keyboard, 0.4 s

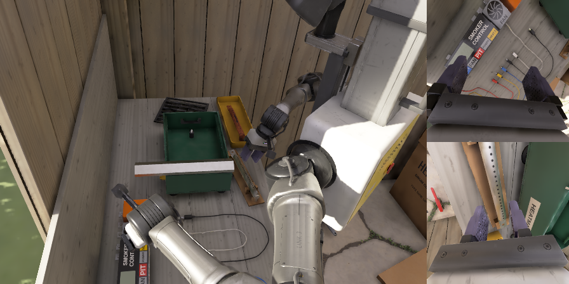R 188 876 916, -37 92 -13, -87 -39 -29, 38. L -104 716 480, -14 89 44, 80 -16 58, 94. Base. Camera 965, 4 66 75, 100 -6 0

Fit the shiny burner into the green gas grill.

R> a9 f23 s3
